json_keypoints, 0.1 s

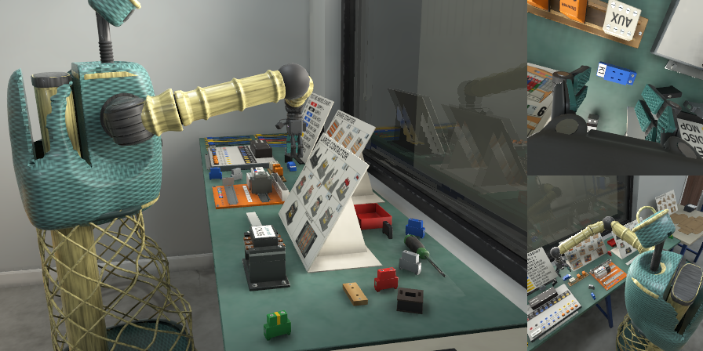R 796 101 76, -1 1 -100, 28 96 0, 84. Base. Camera -172 -1756 565, 39 88 -27, 91 -41 -3
{"arm": {"points": [797.2, 100.5, 195.7, 781.4, 51.4, 75.6, 810.5, 151.0, 75.9]}, "base": [0.0, 0.0, 0.000]}

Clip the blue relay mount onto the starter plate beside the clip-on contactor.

{"arm": {"points": [796.7, 101.8, 194.5, 782.5, 51.9, 74.5, 810.5, 151.8, 74.5]}, "base": [0.0, 0.0, -0.001]}
